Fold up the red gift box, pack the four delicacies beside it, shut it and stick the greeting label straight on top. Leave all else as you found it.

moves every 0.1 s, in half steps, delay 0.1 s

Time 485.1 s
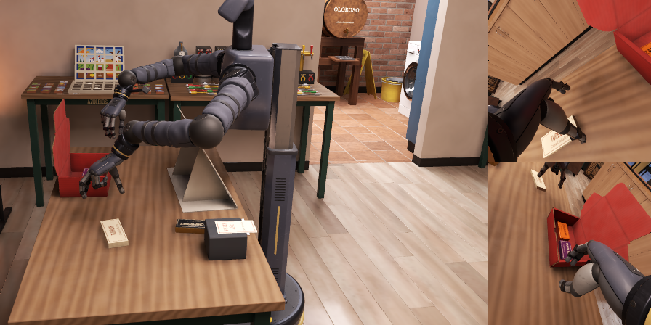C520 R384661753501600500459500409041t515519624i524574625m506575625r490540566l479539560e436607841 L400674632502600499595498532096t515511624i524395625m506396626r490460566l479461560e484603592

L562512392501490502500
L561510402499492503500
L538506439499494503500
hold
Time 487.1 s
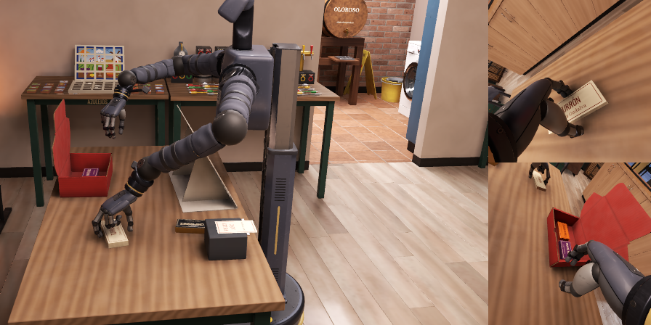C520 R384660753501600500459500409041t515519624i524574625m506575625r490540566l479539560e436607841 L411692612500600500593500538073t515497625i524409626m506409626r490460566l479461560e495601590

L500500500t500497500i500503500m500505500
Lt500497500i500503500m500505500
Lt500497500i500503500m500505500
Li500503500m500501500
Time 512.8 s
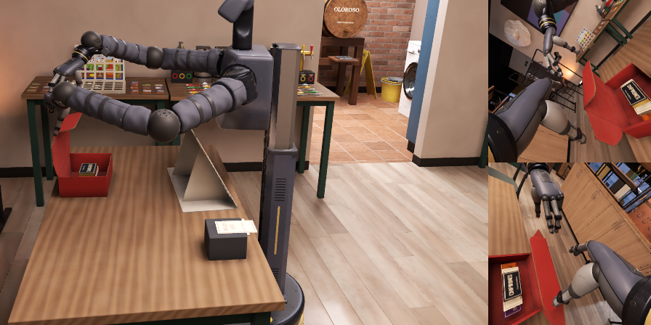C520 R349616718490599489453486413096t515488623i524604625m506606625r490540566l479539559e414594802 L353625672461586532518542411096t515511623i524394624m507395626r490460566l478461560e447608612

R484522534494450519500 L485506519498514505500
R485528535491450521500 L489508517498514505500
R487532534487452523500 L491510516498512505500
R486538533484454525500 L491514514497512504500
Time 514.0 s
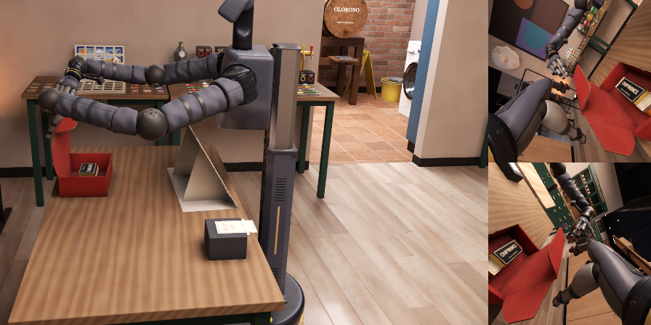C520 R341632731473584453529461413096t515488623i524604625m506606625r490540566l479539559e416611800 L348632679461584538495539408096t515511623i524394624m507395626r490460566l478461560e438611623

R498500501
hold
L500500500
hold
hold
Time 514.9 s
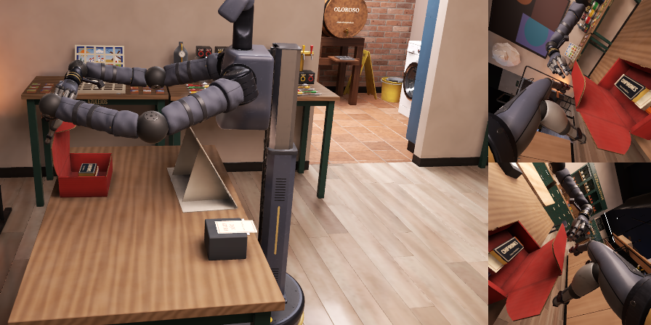C520 R339638732472584454527461412096t515488623i524604625m506606625r490540566l479539559e416614799 L347638679460584537498539408096t515511623i524394624m507395626r490460566l478461560e438614624

R507532501500508500500e512522523 L505532502500492500500e516512487
R513520502501518497500 L513520502499482498500
R521512505504526495500 L522514502497474495500i501502501
R522510502504528495500 L521510505496470493500t502501500i501503501
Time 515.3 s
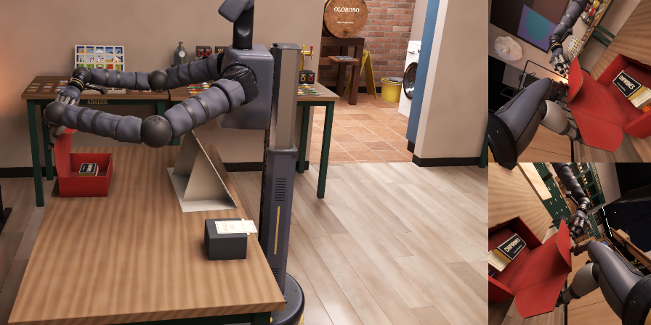C520 R342642732468585458516461409096t513488623i523606624m506606625r490540566l479539559e420619807 L349642679457585532509539408096t513511623i523392623m507395626r490460566l478461560e443616619

R512510501503520496500 L512510505498480496500
R504508500t504500500i500498501 L504510503t504501500i500505502
Li499506502
R497508499t505500500i500497501 Lt505500500i499507502
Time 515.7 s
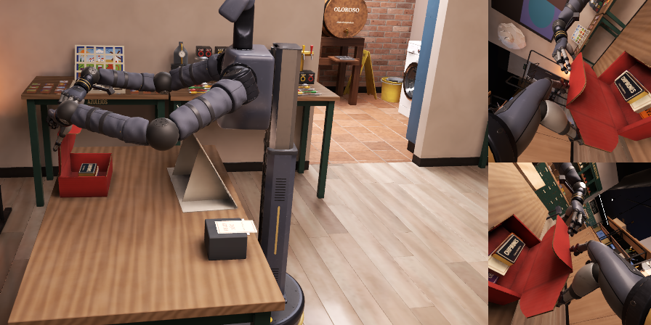C520 R344642732465585461508461408096t513489623i524608624m506606625r490540566l479539559e422621811 L351642680455585528517539410096t512512623i525391623m507395626r490460566l478461560e446616615

Rt505499500i500496501 Lt506500501i499507503
Rt505499500 Li499508503
Rt505499500i499495502 L499510498498498496500t506499501
R500508500502504499500t503507502i499490503m500497500 L500510500498496496500t503497501i499512503m500502499
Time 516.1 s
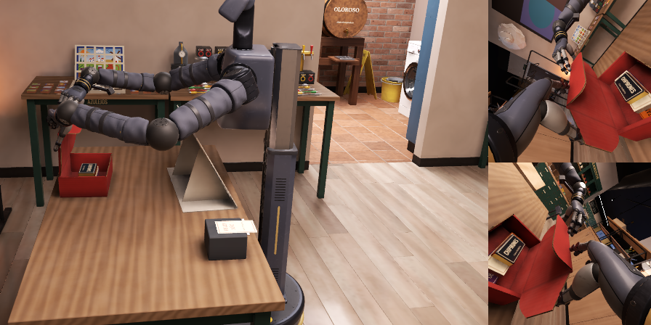C520 R344642732465585461508461408096t514489623i525608623m506606625r490540566l479539559e422621811 L351642680456585529517539410096t514512623i524392623m507395626r490460566l478461560e446616615

R506508499501514493500t501510502i499488502m500488500 L505510504501486493500t501489501i499515502m500511499
R516508496498526488500i499491502 L514510509503474489500t501487502i499513502m500511500
R521508493497532486500i500490502m500495500 L517512511507468487500t502492502i499510502m500506501
R520508491494532485500t502505500i500491501m500497500 L517512514509468488500i500509501m500503500
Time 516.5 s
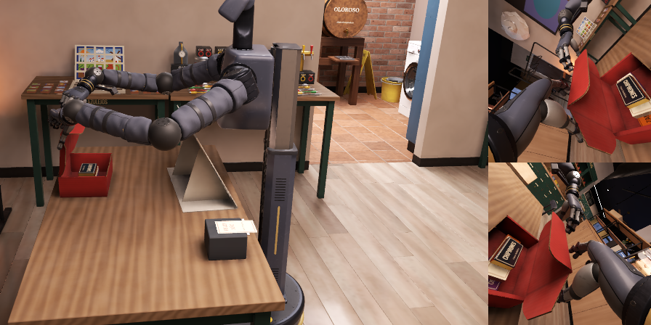C520 R347643732466587465491460409085t514497624i524599625m506595625r490540566l479539559e425622817 L353643681457587525533541415084t514503624i524404625m507405625r490460566l478461560e450615612

R519500490489530488500t501503500e515498533 L516500517513468491500i500503500e515476478
R521500489486530491500t501504501i500499500m500497500 L516498517515470494500e515478481
R521500489484526495500t502522500i499490501m500489499r500501498l500500499 L518500517518474499500t501500499e515490485
R523504488480520497500t502501500i500499500m501500500r500501500l500500501 L520504516520480503500t501497499e519500485
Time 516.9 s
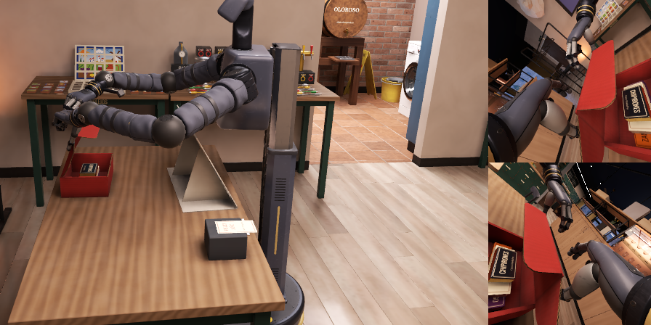C520 R351643729464586464470452417073t514504625i524593626m506591625r490540566l479539559e429623823 L357643685455586525552548429082t514504625i524407625m506407625r490460566l478461560e453611608

R529510496478506501500t502496499m500503500r500500501 L529510512520494507500t501498500e525506484
R536514503480492504500t501487499 L536514508518508508500t502496501i500503500m500503500l501500499
R536518508484486504500t502491499m500502500 L536518503515514508500t501498500i501500500m500500501l501500500
R534518509487482505500 L533518503514518509500t502498500i500499500m500499500
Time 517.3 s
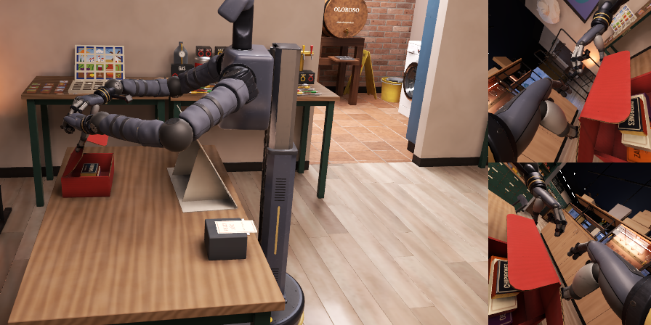C520 R358645729464579451472440425077t514502624i524593625m506593625r490540566l478539560e435630827 L363646687452579537547559435076t514499625i524408625m506408625r490460566l479461559e460615605

R533522510487478505500t502494499 L532522501511520508500
R533526510486476503500 L534524500513524507500
R533530510488472502500 L532526501513528507500t501501500
R530532509489468501500t502496500 L530530502510530506500t501502500
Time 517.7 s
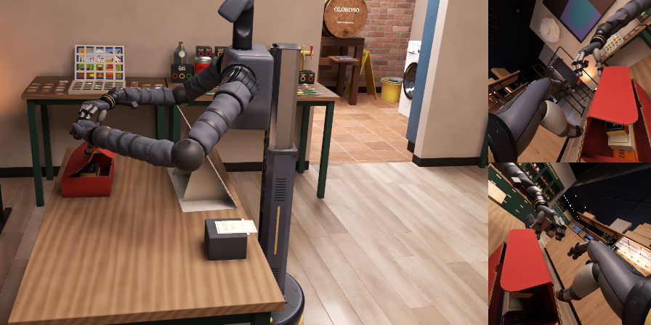C520 R365650730471573438487432427079t514500624i524593625m506593625r490540566l478539560e442640825 L371651687456573553532568434077t515498625i524406625m506406625r490460566l479461560e467632608

R527532508493468499500 L528532501506532503500
R525534509495466498500t503496500 L527532499504534503500
R520526507496474500500 L520526499503528501500t502503499
R509512504497488499500 L509512500
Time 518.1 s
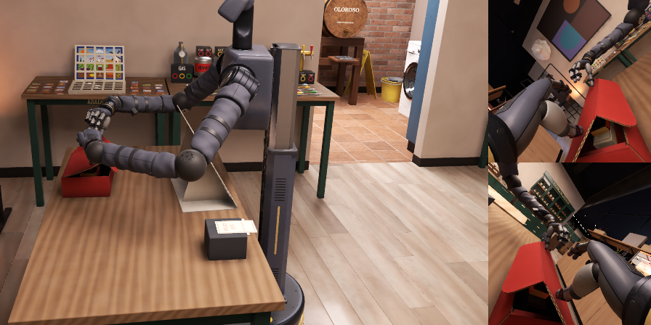C520 R370656731485569429503429430078t514500624i524593625m506593625r490540566l478539560e442644821 L376656688466569564516571431077t514498625i524406625m506406625r490460566l479461560e467638612

Re495494503 Lt502504499
R500498500502500499500
R500500500
Lt502504500
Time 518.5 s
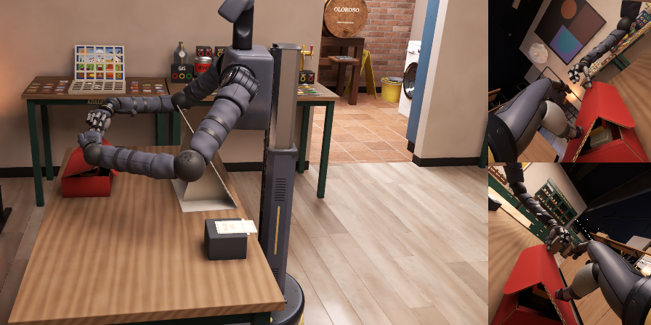C520 R371657731488569429505429430079t515499624i524593625m506593625r490540566l478539560e441643820 L377657688469569565514571431078t515499624i524406625m506406625r490460566l479461560e466639614

R499496503504494503500t503487498i500509500m500509500 L499496498496506502500t502512500i500493500m500493500
R496486505510484510500t503483496i500511499m500512500 L499486494488516507500t502517497i500489499m500488500
R492478507513476516500t502482495 L495480491483522511500t501517496
R490478507513474516500i500504499 L493478488482526512500t501513495
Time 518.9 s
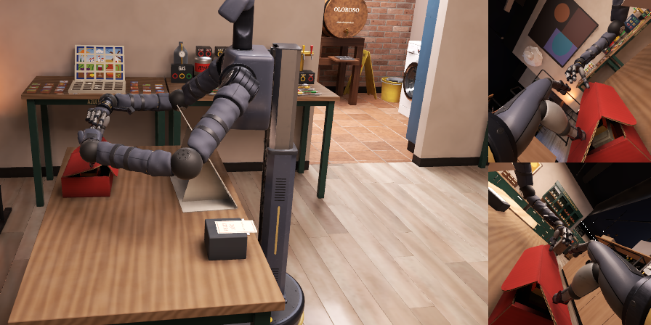C520 R370654732490573432518434427096t518487622i524603625m507604625r490540566l478539560e436639818 L377654687471573563504566425096t516511623i524397625m507396625r490460566l479461560e462636614

R490480507515474515500t500493497 L494480489482526509500t500508497
R490480507515474515500t501498499 L495480491482526509500t501503499i500499500
R492482507513474516500t502502501 L495482491482526512500t503499501e461466507
R492482507513474516500t502506502 L495482491482526512500t502496502
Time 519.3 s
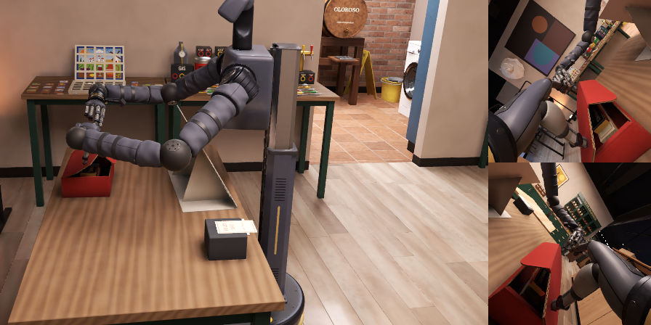C520 R369650734494578438540445426096t518482620i524605624m506605625r490540566l478539560e428631814 L376651684477579557482555418096t517517621i524394624m507394625r490460566l479461560e454629616

R494484506516474517500t501506503 L495482491481524510500t499495502
R494484506516474517500t499504502 L495484491482524509500t497496502
R492484507515474515500 L495484491483526511500
R492484507515474515500t497501500 L496484493482526512500
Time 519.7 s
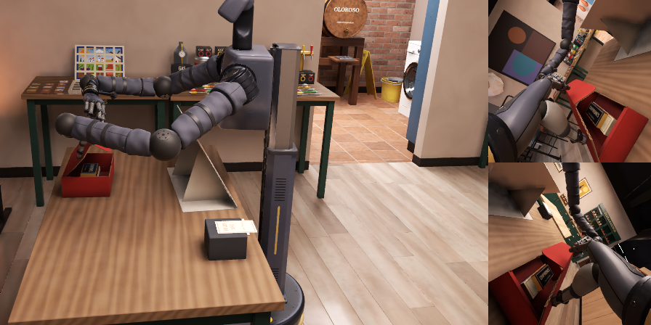C520 R367647736496584446560459431096t518488623i524605624m506605625r490540566l478539560e422623808 L375647682480584551462541417096t515512623i524395624m507394625r490460566l479461560e446623619

R494484506513474516500 L496484493481524510500
R494484506513474516500 L495484491481524510500
R494488506511482512500t499500500 L496488493486520508500
R498494501506492506500 L499494498493510504500
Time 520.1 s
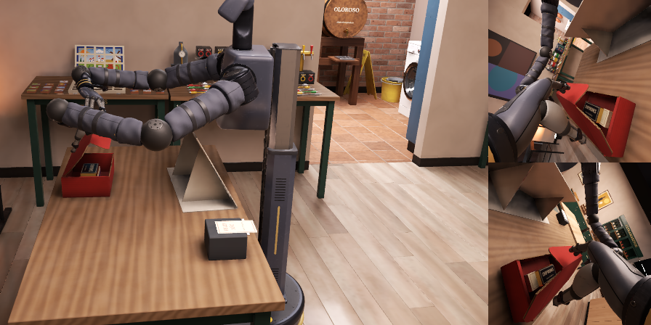C520 R365644737495588453575473440096t515489623i524605624m506605625r490540566l478539560e417615802 L374644680482589543445527421096t515512623i524395624m507394625r490460566l479461560e440617623

hold
hold
hold
L500500500
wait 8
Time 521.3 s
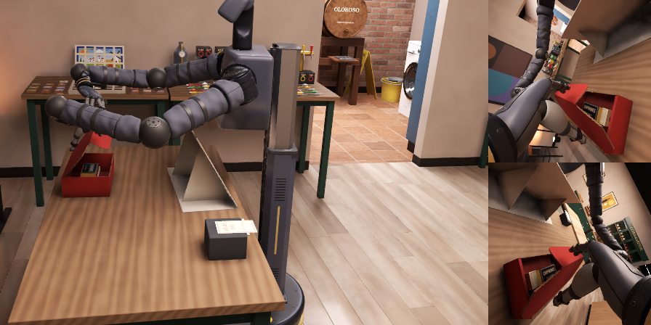C520 R365644737495589454576473440096t515489623i524605624m506605625r490540566l478539560e417615802 L374644680482589542444526421096t515512623i524395624m507394625r490460566l479461560e440617623

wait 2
R510510501506500506500 L509510504494500506500
R521522500511502512500e513512536 L518522508487500509500
R521524500512504514500 L517524507485498510500
R512520498509506513500 L508520507487496509500
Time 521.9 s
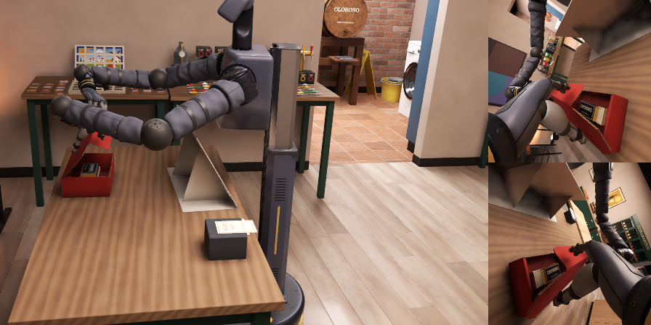C520 R368648738488591460576483438096t515489623i524605624m506605625r490540566l478539560e420617807 L376648681477591535444517419096t515512623i524395624m507394625r490460566l479461560e443618620

R502518495510508515500 L499518507487492509500
R493514492512512514500 L492514507485488510500
R488504491510514510500 L486506503488486507500
R485498492505514504500 L481498503493486504500
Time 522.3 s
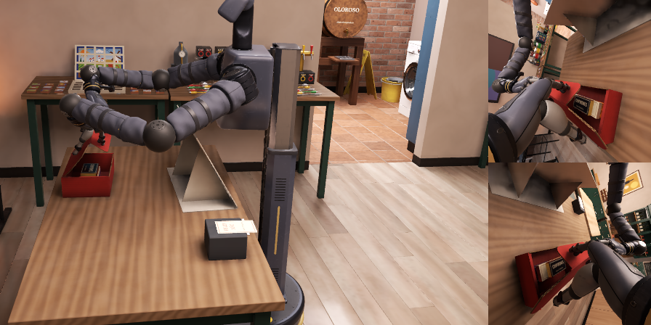C520 R367651737477592468573494432096t515489623i524605624m507606625r490540566l478539560e421618810 L375651682469592525448506415096t515512623i524395624m507393625r490460566l479461560e444618619

R478494494501512502500 L476494502498488501500m499502501
R474492494497512499500 L473492501502488499500
R469490494495510496500 L470490498505488497500e489490508
R469490494492510493500m499499500 L466490496510490497500
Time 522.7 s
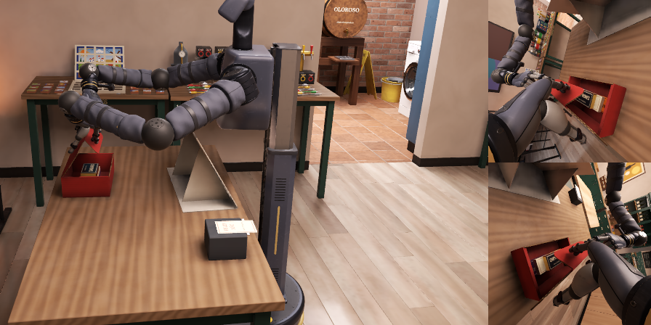C520 R362649735474592470566494425096t515489623i524605624m507606625r490540566l478539560e419616808 L369649682467592522457506410096t515512623i524395624m507394625r490460566l479461560e442617620

R467490493491510491500 L466490496512490496500m498502501
R463490495491510491500 L466492496511490494500m498503501
R464490497491510491500 L463492495510490493500
R467492497493508490500 L466494496510490493500
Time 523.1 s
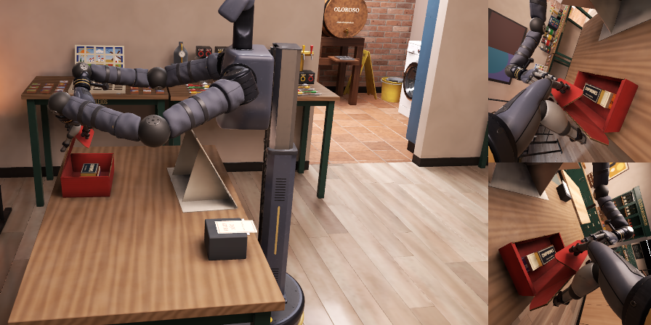C520 R355646734478591465559484421096t515489623i524605624m506606625r490540566l478539560e417614801 L362646681470591528464516408096t515512623i524395624m506394625r490460566l479461560e438616624

R478494498m500499501 L478498498
R493500499499502498500 L492502498502498499500
Rt501500500
hold
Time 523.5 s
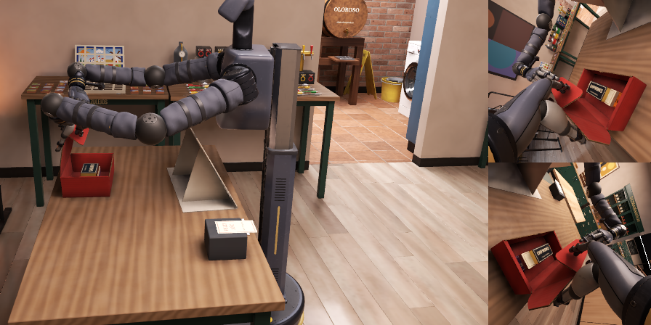C520 R352645734480591463557480420096t514488623i524605624m506605626r490540566l478539560e416612798 L360645680471591530467520408096t515512623i524395624m506394625r490460566l479461560e437616626

L498502501t501499500m500504500
hold
Rm500500499
R498502501
hold
R497502499t501501500 Lt500501500m499504501
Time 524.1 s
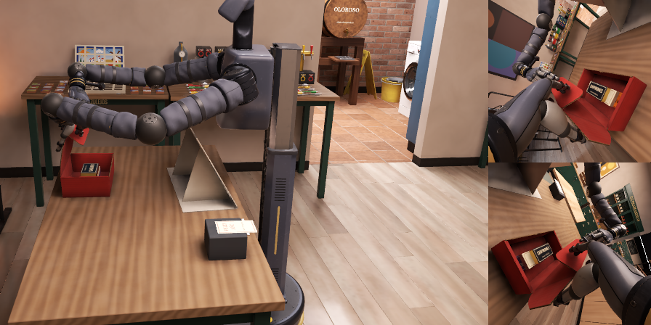C520 R352645734480591464557481420096t515488623i524605624m506606625r490540566l478539560e416612798 L359645681471591530467520408096t515511623i524395624m506394625r490460566l479461560e437616626

hold
Rm500499501
Rt501502500m500498501 Lt500499500
Rt501503500
hold
Rt500499500
Rt499497500
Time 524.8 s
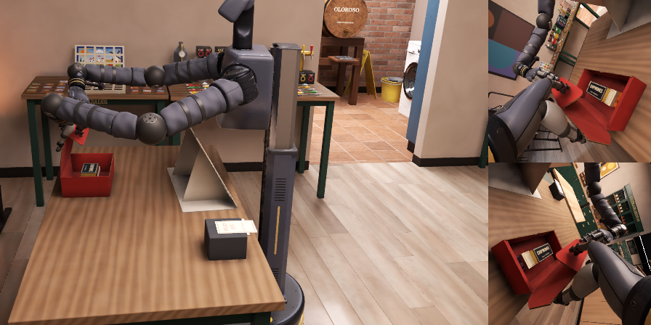C520 R352645734480591463557480420096t515490623i524605624m506606625r490540566l478539560e416612798 L360645681471591530467520408096t515511623i524395624m506394625r490460566l479461560e437616626

Lm500505501
Rt500498500m500498501
hold
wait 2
R505502502499508498500t500510502i500489501m500491500 L505502497501490497500t500490501i500508501m500510500
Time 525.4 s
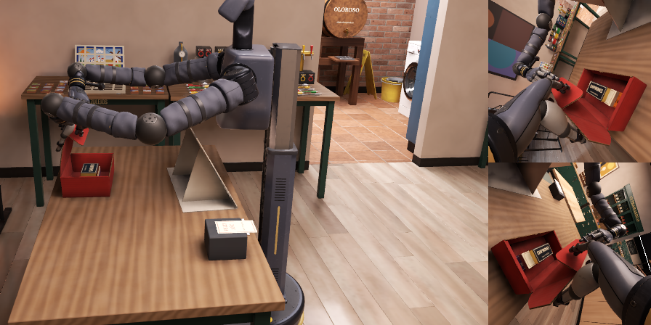C520 R352645734480591463557480420096t515488623i524605624m506606626r490540566l478539560e416612798 L359645681471591530467520408096t515511623i524395624m506395625r490460566l479461560e437616626

R509502504497516495500i500485501m500488500 L510502497503482494500i500512501m500512500
R510502506498520492500t500509501 L513504495503478494500t500491501i500513500m500512500
R508502502498520492500t501506501i500496500m499489500 L512502498504478495500t501493501i500504500m500511501
R509504500496518493500t501505500i500499500m499495500 L509502500506480494500i500503500m499506501
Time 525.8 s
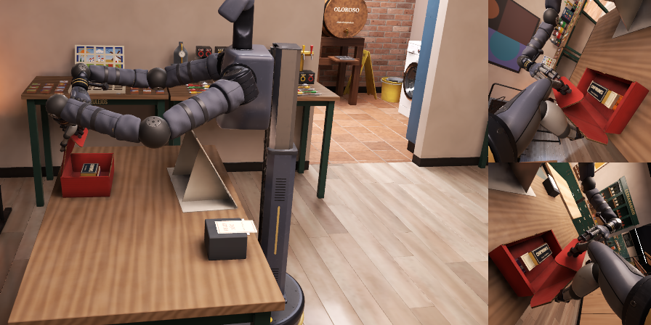C520 R354646735480591464547477415083t513497624i524591625m507599625r490540566l478539560e419617805 L362646680470591528479523405082t513502624i524408625m507401625r490460566l479461560e442618621

R508502498495516491500t502505500m499495500 L508502502507484492500m499505500
R506502499497516490500m499495500 L507502505507484492500m499505500
R508500498497516490500t503505501e509508520 L506500506505484493500t503500500
R510500497497516490500t504502501m498495500e510506522 L507500505505484493500t504499500m498500500e514498483
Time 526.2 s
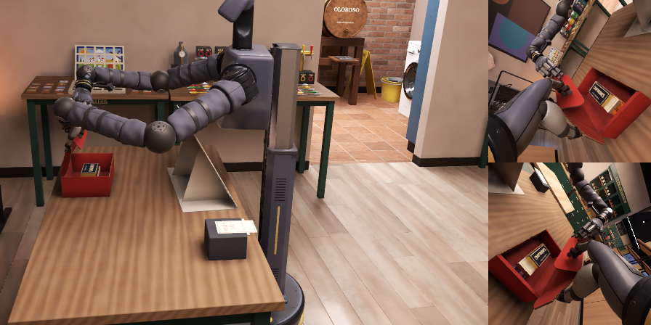C520 R356646734482591464535472411080t511498624i524590625m508596625r490540566l478539560e421619809 L364646681472591529492528404078t511500624i524410626m508405625r490460566l479461560e445620618

R509500495497516490500t504510501i500497500m498496500r500500499l500500499 L507502505507484492500t504493501i500502500m498502500r500500499l500499499
R506500494496516493500t505526500i499489500m498489500r500500497l500500497 L506500506507484492500t505488501i500505500m498504500r500500497l500500498
R505500493494514494500t506542496i499481500m498482499l501500497 L506502511506486494500t505485501i500506500m498506500l501500497
R506500490494512494500t505538495i499484499r500500497 L504502512504488495500r500500497l501500497
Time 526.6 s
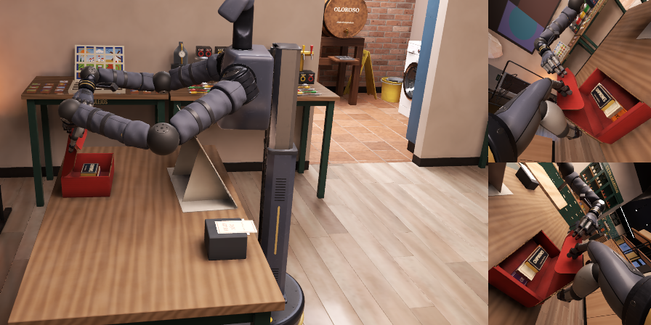C520 R357646733483592464524468408065t512508625i523583626m508592625r490540565l478539558e423621812 L365646682474592530504532405072t511497624i524413626m507407625r490460564l479461558e448620616

R506502490497512495500i499486498m499482497r500500497l501501497 L504500512504488495500t503488500i500504500m499506500r500500497
R506502490497512495500t502513496i500490498m499485498r500500497 L504500512505488497500t503492500i500503500m500504500r500500497l500500498
R507502487494512494500t502506498i500495499m499490499r500500497 L503500514507488496500t502495500i500502500m500502500r500500497l500500498
R508500482495508496500t503502500i501500501m499496501r500500497l500500498 L503500514505492497500t502498500i500499500m500499500r500499498
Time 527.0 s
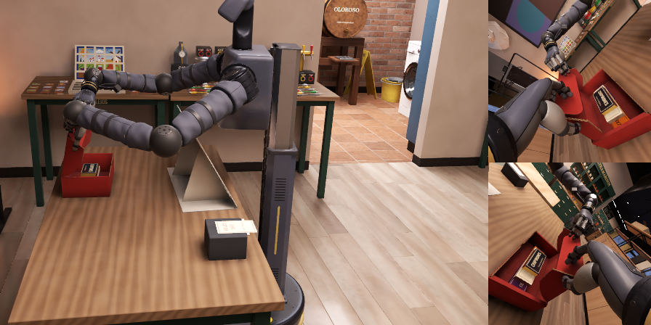C520 R359646732484591462515464408027t512528623i523565624m507574623r490540561l479540555e425623814 L366646684474591531513536407060t513491625i524418626m506414625r490460561l479461555e450621615

R507502480497504495500t503500500i501504501m499500501l500500498 L502500517505496497500t502499500l500499499
R507502480497504495500t504500501m500502501r500501498l500500498 L501500518505496497500t502499500m500498500r500498501l500499500
R507502480497502495500t504500500i500503500m500504501l500501499 L502500517504498495500t502499500i500499500l500499501
R506502486t503501500i500502500r499501500l500500501 L502498512i500499500r500500503l500500502
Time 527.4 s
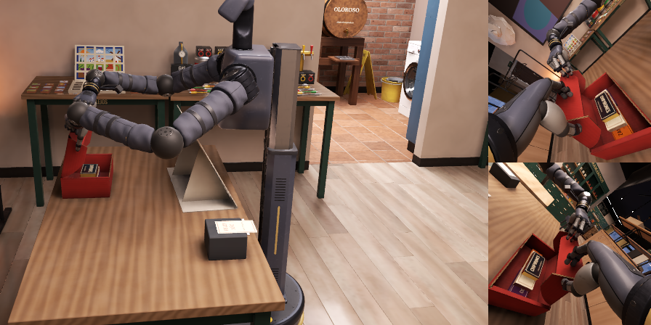C520 R360646729486591460509461408035t512521624i524569625m507572624r490541558l479540553e425624814 L366646687475591534518539409066t513495624i524417626m507413625r491459560l479460554e450622615

R503504489t503503500i500502501r499501502l500500502 Lm499498501l500501502
Rt503504500m500503501r500500503l500499503 Li500499500r499501502l500501502
Ri500501500r500500503 Lt502495501r499500502
R503506494497498499500t503504500i500501500r500499503l501499502 L500500504l501500502
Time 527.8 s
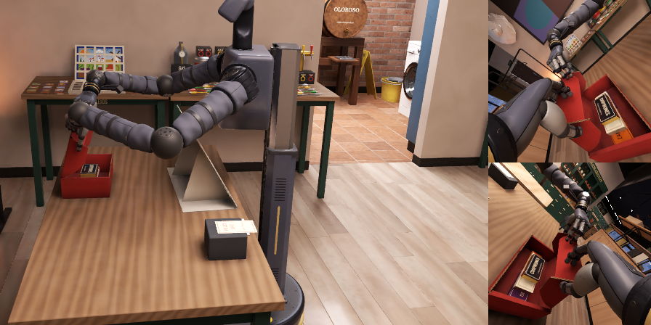C520 R361646728486591460509461408042t512516624i524571626m507575625r490541561l478540555e425624814 L367646688476591534518539410070t513498624i524416626m507412625r490460562l478461557e450622615

R508508498491492500500l501500502 L507504505503508501500m500499500
R515510503483484502500r500500502 L515508503505518502500t502494500r500500501
R521512505480478501500 L520510503505522502500
R522514504482478501500t501500500i500507500m500503500r500500502l500500502 L522510504505522502500t501497500i500494500m500498500r500500502l500500502
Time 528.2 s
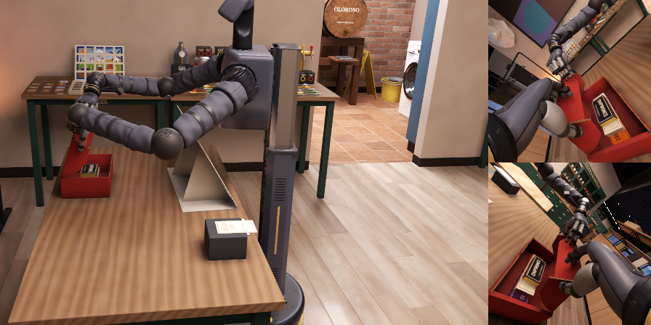C520 R363647729489587452516454413044t514515624i524572625m507576625r490541563l479540557e427628814 L369648688478590538510541409071t515499624i524415626m506411625r490459564l479461558e450624616

R522514504486478503500t501490500i500515500m500511500r500500502 L522510504505520502500
R516510500493484504500t501486500i500517500m500514500r500500502 L515506503504514503500t500496501m500499500l500500501
R506504499t501486499l500499501 L505500502501506502500t500494501
Rt501491499 Lt500493501
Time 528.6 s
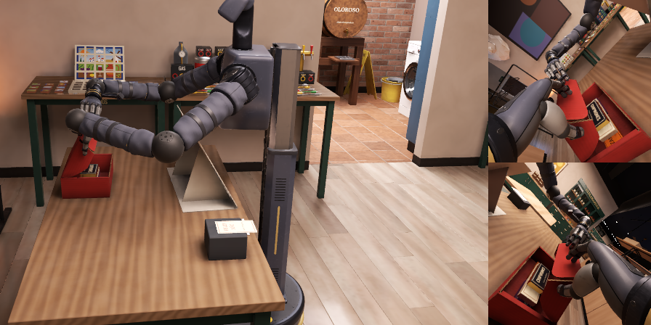C520 R367649730494583445527448419069t515503624i524587626m507588625r490541565l479540559e428631812 L373649689482588543499544410076t515500624i524410626m507409625r490459566l479461560e450626617

L498500501
R499500503t500502500 Lt500493500m499502500
Rt499505501 Lt500493500
Rt499505501 Lt500492500m499503500
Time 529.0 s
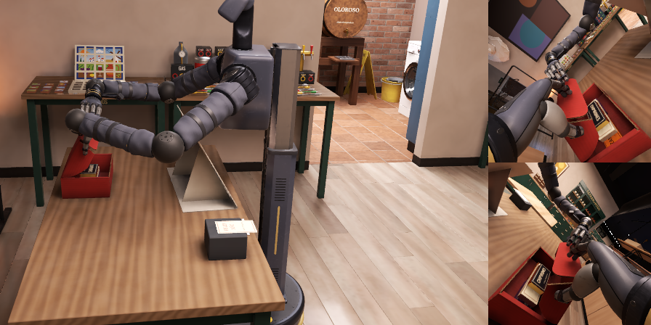C520 R367649730494583444528448419076t516499624i524590625m507590625r490541566l478539560e427631812 L373649688482588543499544410075t515498624i524410626m507408625r490459566l479461560e450626617

hold
Rt500503500 Lm499504500
R499500498t500503500
R495496496502504499500t500503500 L495498503499496498500
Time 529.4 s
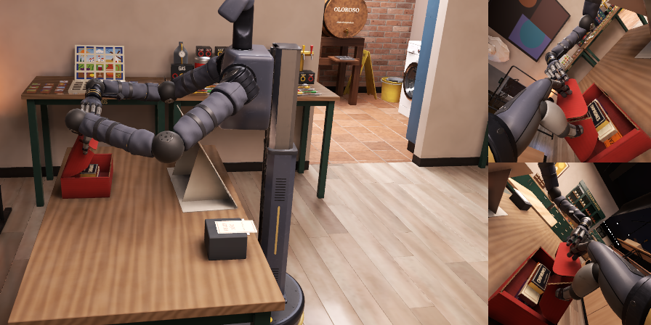C520 R367649730494583444528448419074t515502624i524590625m507590625r490541566l478539560e427631812 L373649689482588543499544410073t515497624i524410626m506408625r490459566l479461560e450626617

R493494495502508499500t500503500 L489496506497494499500m500504500
R500500500498500501500t500504500 L497504504498500501500
R514510504495486503500 L512512505501510502500
R520516507491476505500t500504500 L520516503503516501500
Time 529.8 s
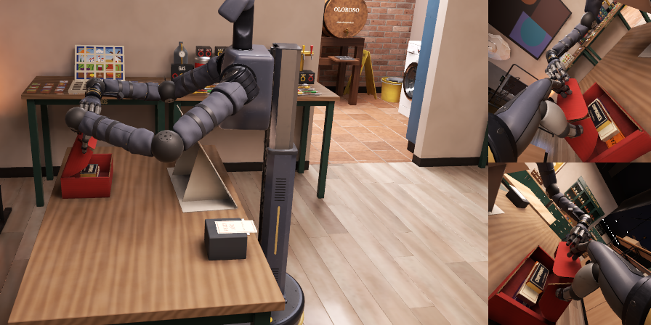C520 R367649730494583444527448419073t515502624i524590625m507590625r490541566l478539560e428631812 L373649689481588543500543410072t515496624i524410626m506410625r490459566l479461560e450626617

R520516507491474505500 L522518502505518502500t500495501
R520518507493474504500 L521518500504518503500m499503500
R520518507493474504500t500503501 L519518501504518503500
R518520508493474504500 L520520503501518502500
